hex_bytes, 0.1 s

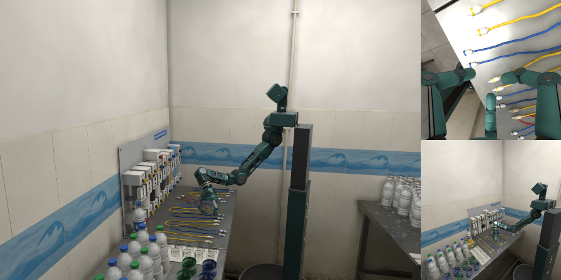R 10 735 1450, 11 99 -6, -51 11 85, 45, tips 0 -37 144, 24 14 137, -24 14 137. Base. Camera 849, 0 20 98, 100 -1 0

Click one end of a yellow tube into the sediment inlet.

7EE7DF7F57F8804800C6B8008287F58008008008008008008AA802859
